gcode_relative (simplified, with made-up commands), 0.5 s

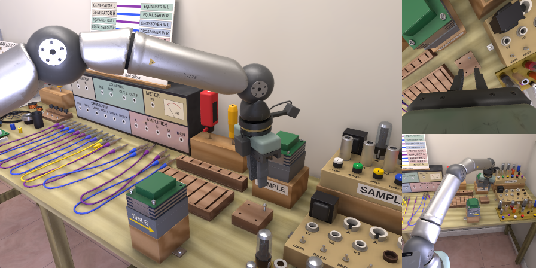R 622 -415 123, 8 -4 -100, -46 -89 0, 25. Camera 22 -727 539, 72 56 -41, 61 -79 -3

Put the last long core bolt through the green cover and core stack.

G91 G1 X17.7 Y-12.7 Z-61.5 A0.0 B-0.6 C1.8 S24.6
